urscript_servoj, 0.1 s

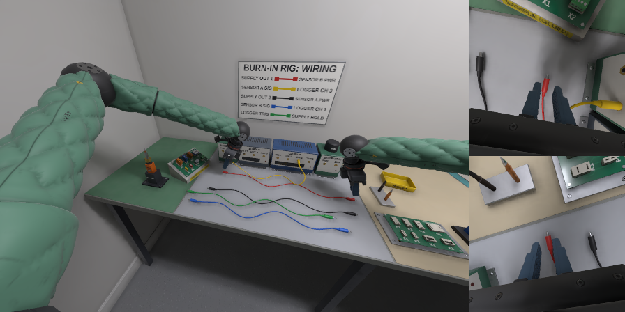R joints 106 52 -117 109 -96 90 -30, 738 -351 57, -2 -34 -94, -100 7 0, 21. L joints 112 34 -126 103 92 -81 148, 787 220 58, 3 35 -94, 100 -9 0, 21. Torso joints 564. Base. Camera 151 20 542, 82 20 -54, 24 -97 0
servoj([1.8581, 0.9030, -2.0416, 1.9036, -1.6679, 1.5793, -0.5227]) # right
rq_move(207) # right
servoj([1.9604, 0.5967, -2.1992, 1.7922, 1.6094, -1.4153, 2.5830]) # left
rq_move(207) # left
set_torso([0.564])
set_base([0.000, 0.000, 0.0000])

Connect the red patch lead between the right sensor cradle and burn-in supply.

servoj([1.8561, 0.9018, -2.0420, 1.9019, -1.6692, 1.5774, -0.5253]) # right
servoj([1.9587, 0.5965, -2.1994, 1.7921, 1.6079, -1.4138, 2.5811]) # left
set_base([0.000, 0.000, 0.0002])
